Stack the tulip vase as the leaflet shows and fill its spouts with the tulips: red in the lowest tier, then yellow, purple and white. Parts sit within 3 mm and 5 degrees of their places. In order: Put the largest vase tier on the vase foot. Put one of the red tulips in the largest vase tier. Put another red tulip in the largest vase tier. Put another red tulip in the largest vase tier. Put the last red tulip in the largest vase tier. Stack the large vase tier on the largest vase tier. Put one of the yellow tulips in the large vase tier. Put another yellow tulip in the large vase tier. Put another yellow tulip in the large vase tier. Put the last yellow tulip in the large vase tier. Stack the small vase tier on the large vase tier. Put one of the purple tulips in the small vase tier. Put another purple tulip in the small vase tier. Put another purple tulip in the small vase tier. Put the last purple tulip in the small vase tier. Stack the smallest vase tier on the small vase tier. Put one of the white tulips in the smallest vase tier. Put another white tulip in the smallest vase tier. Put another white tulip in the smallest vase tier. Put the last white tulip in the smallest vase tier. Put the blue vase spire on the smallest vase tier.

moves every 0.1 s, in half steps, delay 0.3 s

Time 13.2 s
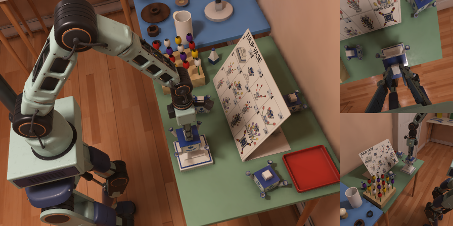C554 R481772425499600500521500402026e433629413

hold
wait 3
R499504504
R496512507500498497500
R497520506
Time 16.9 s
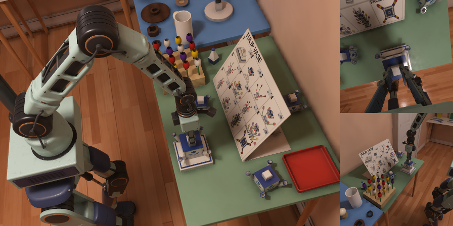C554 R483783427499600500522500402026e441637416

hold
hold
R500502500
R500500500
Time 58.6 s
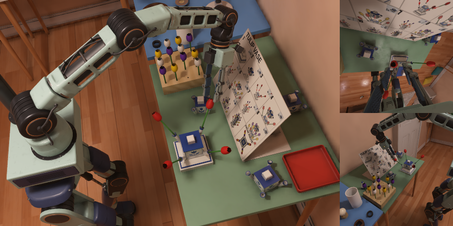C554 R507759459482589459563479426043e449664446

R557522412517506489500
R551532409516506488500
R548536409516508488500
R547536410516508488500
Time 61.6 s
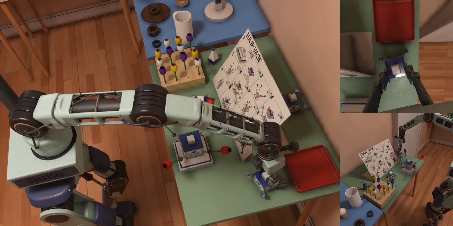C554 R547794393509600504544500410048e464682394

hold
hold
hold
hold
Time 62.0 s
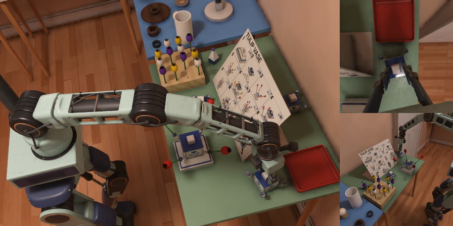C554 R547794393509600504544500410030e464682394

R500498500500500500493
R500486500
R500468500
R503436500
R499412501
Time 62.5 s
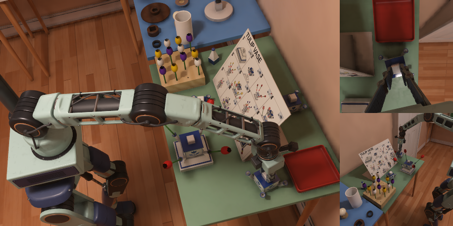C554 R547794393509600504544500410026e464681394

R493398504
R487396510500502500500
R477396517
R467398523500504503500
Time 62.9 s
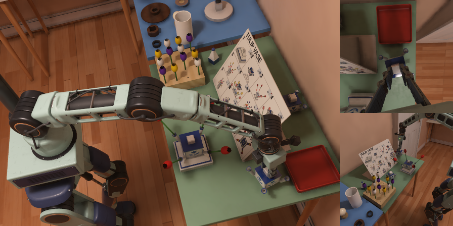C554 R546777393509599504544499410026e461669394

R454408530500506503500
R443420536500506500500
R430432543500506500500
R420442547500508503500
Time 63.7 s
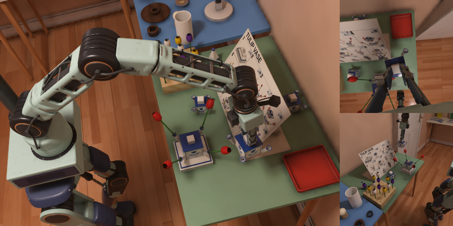C554 R523744408510599503536499407026e438633402

R406524541501512501500
R409534538500510503500
R412544538500508503500
R419548537500508503500
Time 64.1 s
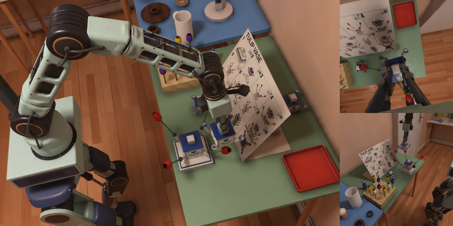C554 R503745418511599502528499404026e425623407

R433548528
R453540520
R474524511
R491510505500502500500
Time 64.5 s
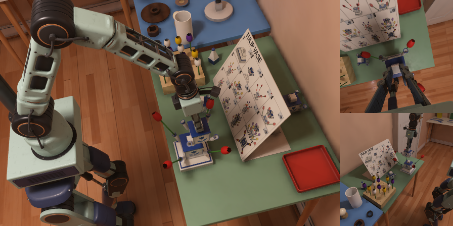C554 R485756425510600502522500403026e421621411

hold
hold
hold
hold
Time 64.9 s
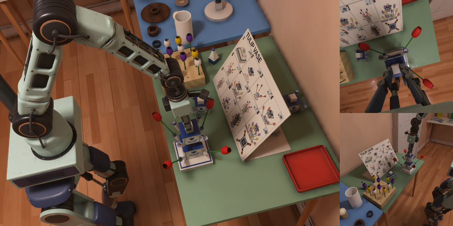C554 R482759427509600502522500402026e422621413

hold
R499506499
R497514497
R497520497501498499500
R499520499
R500522500500500500500
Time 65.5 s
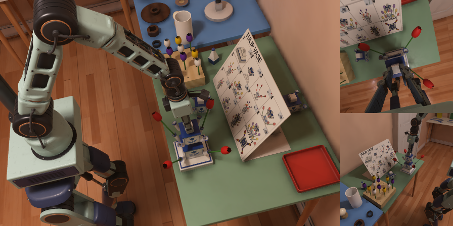C554 R482761427509600502522500402026e423622413

R500522500
R500516500
R500508500
hold
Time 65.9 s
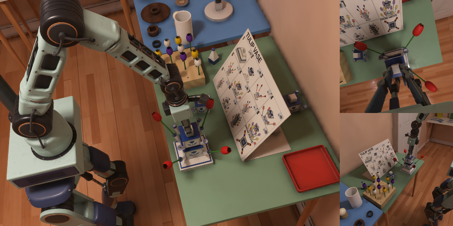C554 R482766427510599502522500402026e426624413

hold
R500500500500500500515
hold
hold
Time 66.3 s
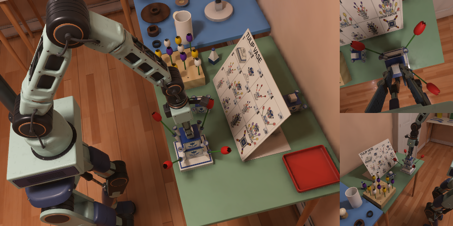C554 R482768427510600502522500402026e427625413

hold
R499498499
R499488499
R496472501
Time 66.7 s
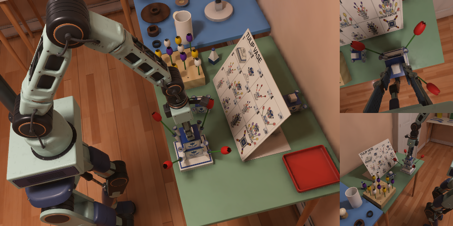C554 R482767427510599502522500403041e427625413

R493454513500498500500
R490442530500496500500
R485444556500492503500
R483454580500488503497
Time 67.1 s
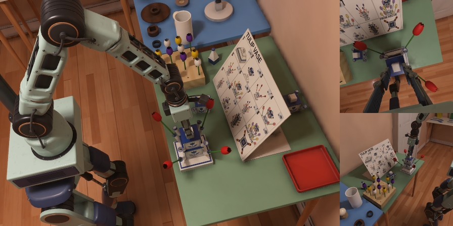C554 R481760428510599502523500403041e423622413

R483470594499488504507
R483482600499488504500
R485496603500486503500
R484504604500486503500
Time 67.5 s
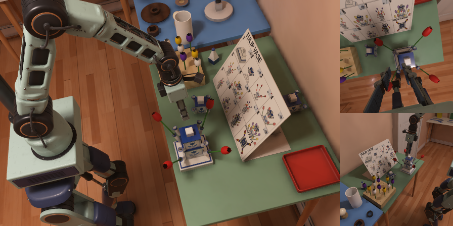C554 R477752443508600502530500405038e416618417

R483510603500486503500
R485514603500486503500
R487516602500486500500
R485518603500484500500
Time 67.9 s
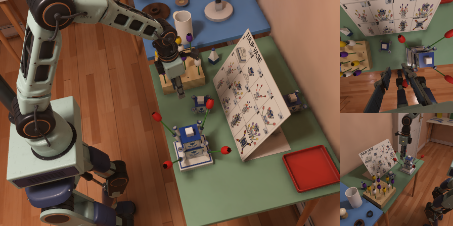C554 R474752465505600502539500408038e418622427

R484520602500484503500
R485524600500486503500
R487532596501488501500
R486536589501488501500
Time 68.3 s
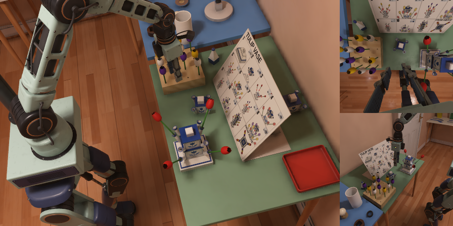C554 R471756488504600501549500413038e422629438

R490538573501490501500
R495534552
R497522528
R498508510
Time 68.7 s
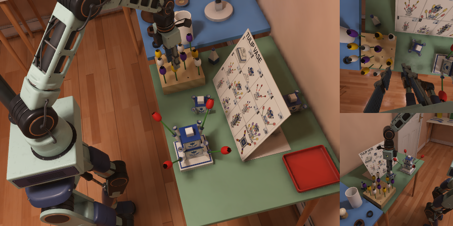C554 R468763507502600501557500418038e426639450

R500500503
R500500500
hold
hold
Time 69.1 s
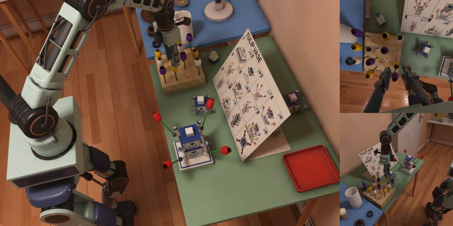C554 R468766510502600502557500418038e426641453

hold
R499516499500498500500
R499534499
R500552500e518528510
R501556501
R500540500
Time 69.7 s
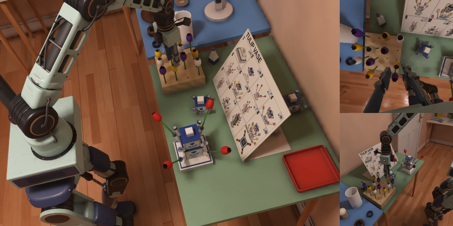C554 R468770510502600502558501418038e427643454

R500516500
hold
hold
hold
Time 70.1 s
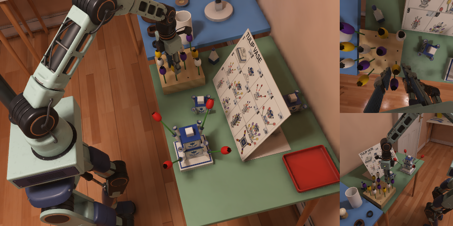C554 R468778510502600502558501418038e430648456

R500498500500500500484
hold
hold
hold
hold
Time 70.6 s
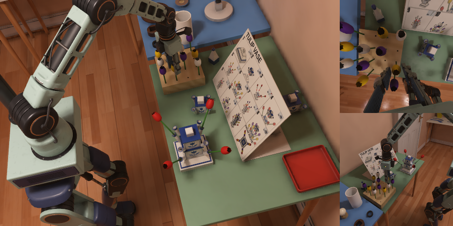C554 R468778510502600502558501418031e430648456

hold
R500492500
R500478500
R500454500
R500432500
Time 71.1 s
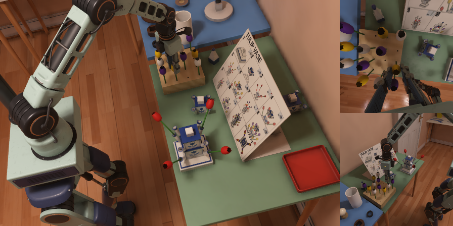C554 R468777510502600502558501418027e430647456

R500418489503502500500
R496418467504506501500
R494426442507512502500
R492434419510516499500
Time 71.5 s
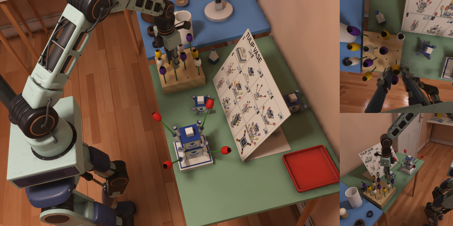C554 R468766510502600503558501418027e426639451

R490444406513520499500
R491452401513520499500
R491460398511520500500
R491466395514522500500
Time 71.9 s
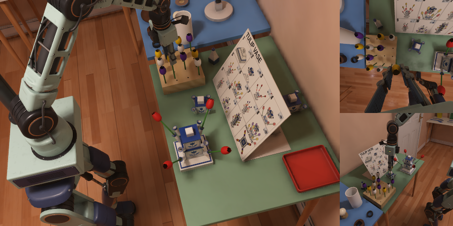C554 R466749493504599511548507412027e418624434

R491472392514522500500
R491476389513520499500
R489480391513520499500
R491480392511520500500
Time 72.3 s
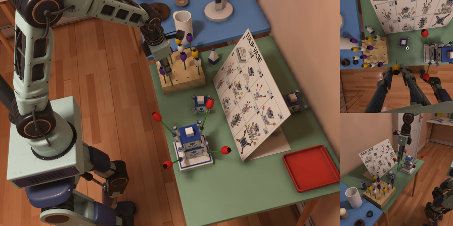C554 R464741471508598521533517407027e406614417

R491478392511520500500
R489476394513518499500
R491478392513520499500
R494482390513520499500
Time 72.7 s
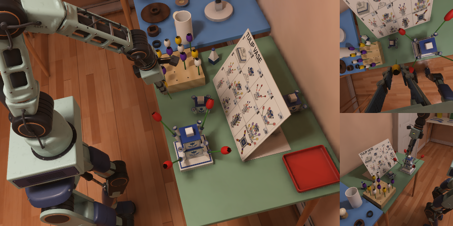C554 R462737447513595529519526405027e392610407

R498492391513520499500
R499502390513520499500
R503516391511520500500
R509530394511520500500
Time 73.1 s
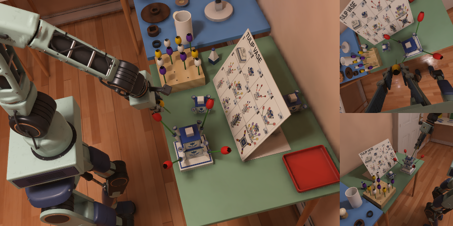C554 R460733426519592536507535407027e383609404

R513540410510518499500
R515546435506514497500
R511538465501508499500
R506522486
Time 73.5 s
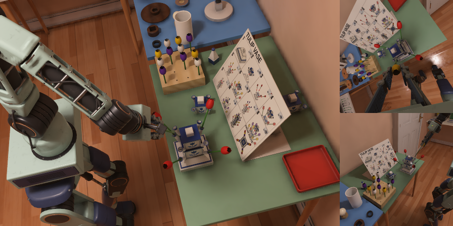C554 R461738401526587542493545411027e393610397

R503508497
hold
hold
hold
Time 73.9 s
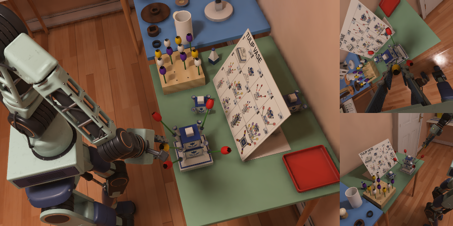C554 R463744396528586542490546412027e399612394

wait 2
R500512503
R500524506
R504532510
R508532514
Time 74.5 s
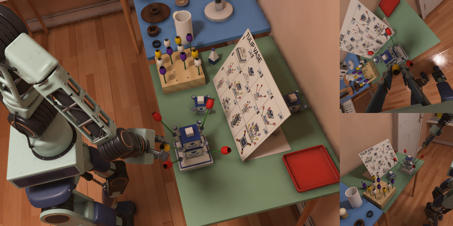C554 R463745397528587542490546412027e400612393

R511534517
R510532516
R507522510
R503510506
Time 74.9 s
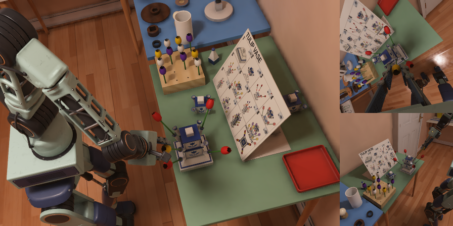C554 R464751399527587542490546412027e407615391

R501504501
hold
hold
R500500500499500499516
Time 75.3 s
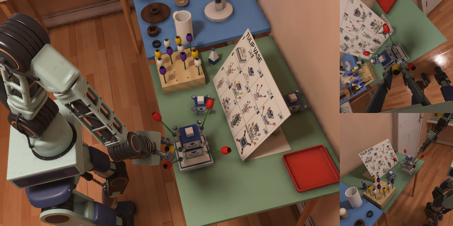C554 R465755401528587542490546412027e410616390

hold
hold
hold
R500498500
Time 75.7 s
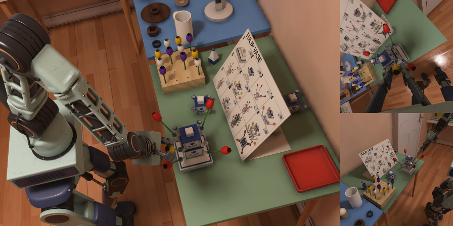C554 R465755401528587541490546412032e410616390

R496486493
R490470487
R486452486
R483438494500496500500
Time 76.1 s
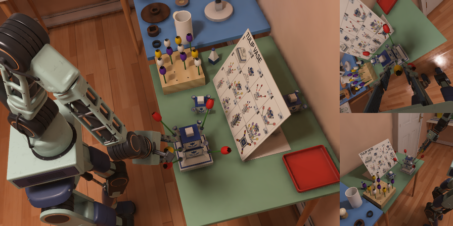C554 R465754401528587541490546411043e408616390

R485428525496486499500
R493428559492478497495
R501450588489474497500
R509472599487472496500
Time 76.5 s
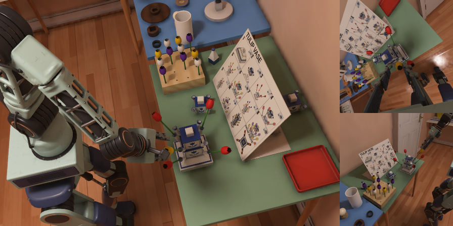C554 R462743399528587541492545411043e395611396

R515492605490472496500
R518504608490474496500
R521516608490476496500
R523520608492476494500
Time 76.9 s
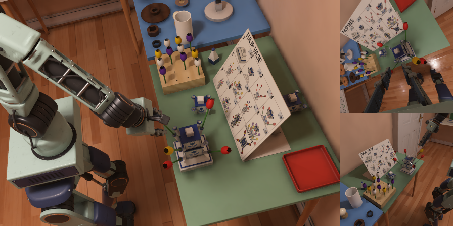C554 R463733418523590538512536408038e386609403

R522524606493476496500
R523526605492476497500
R523526605490476496500
R523526605492476494500
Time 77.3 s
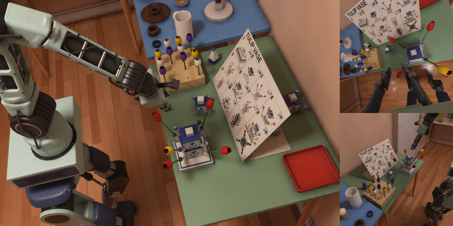C554 R469738445518592535532528409038e396610407

R523526605492476494500
R525526604490476496500
R525526604490474496500
R525528604489474494500
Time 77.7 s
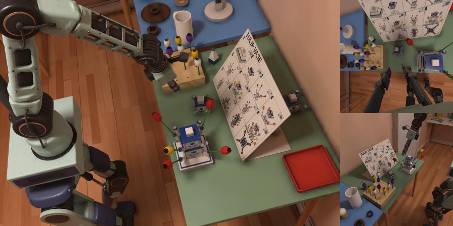C554 R473742465515594531547521414038e409615415

R525530604490474493500
R525530601492474494500
R524534599490474496500
R525538598489476494500
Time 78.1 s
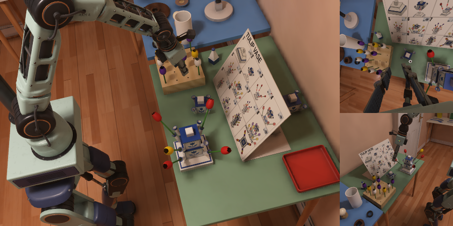C554 R479748488512596526563512424038e419624431

R525542598490476493500
R522544595492476494500
R520542578496482496500
R516536557497488497500
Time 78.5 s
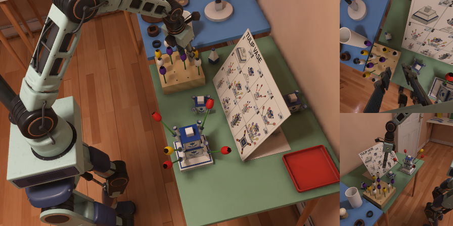C554 R484757512511598519579503438038e427638448

R511522531
R505510511
hold
R500500500501500499500
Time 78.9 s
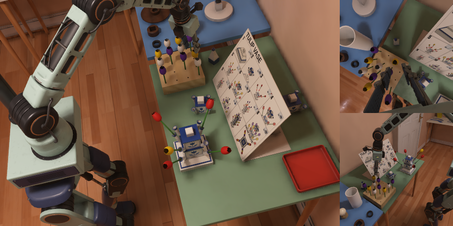C554 R488765525510598516584500446038e431650458

R500500500
hold
hold
R501516499
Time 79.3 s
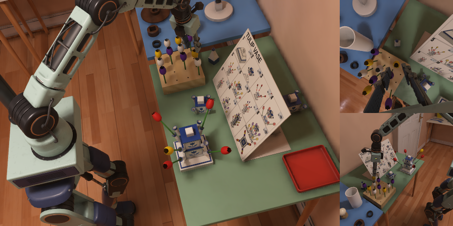C554 R488765526511598517584500446038e431650458

R503536500501500499500
R504554504
R505558509
R505540509
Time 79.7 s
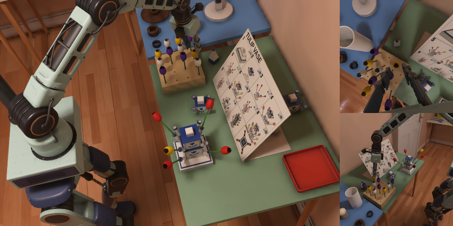C554 R488769526512598517584500446038e431652458

R503518503
hold
hold
hold
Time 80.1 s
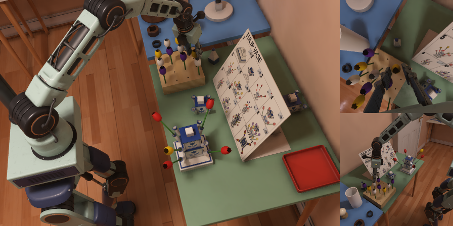C554 R489777527512598517584500446038e434658461

R500500500499500499484
hold
hold
hold
R499498501
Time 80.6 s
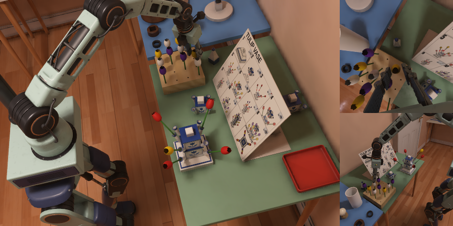C554 R489777527512598517584499446034e433658461

R499486501
R499468501501500501494
R500444500
R501428499
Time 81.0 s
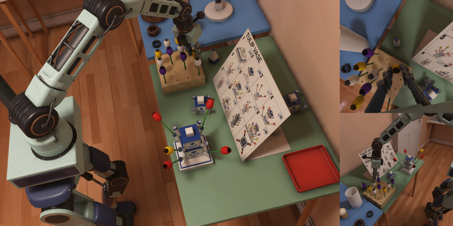C554 R489776527513598517584498446027e433657461

R514422495501502501500
R529424486500504503500
R547428471501508507500
R557430456501512510500
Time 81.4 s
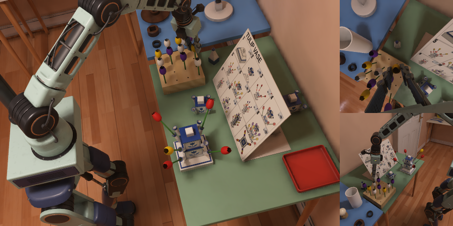C554 R490762527512598518584499446027e431650457

R559438440501514513500
R554444429501516513500
R541456416501518513500
R530464407501518513500
